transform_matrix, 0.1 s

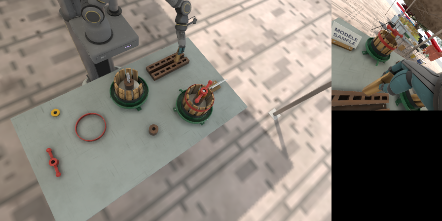R 375 331 950, 0 1 -100, 85 -53 0, 7, tips 12 29 104, 21 48 106, 5 50 105. Base. Camera 856 -231 1775, -25 32 -92, 56 82 13
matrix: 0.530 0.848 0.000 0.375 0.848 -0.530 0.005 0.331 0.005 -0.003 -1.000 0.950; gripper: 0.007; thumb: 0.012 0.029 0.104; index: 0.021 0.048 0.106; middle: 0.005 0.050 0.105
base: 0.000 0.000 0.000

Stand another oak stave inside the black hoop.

matrix: 0.839 0.544 -0.004 0.387 0.544 -0.839 -0.003 0.253 -0.005 0.000 -1.000 0.965; gripper: 0.000; thumb: 0.014 0.045 0.099; index: 0.019 0.039 0.103; middle: 0.005 0.043 0.102
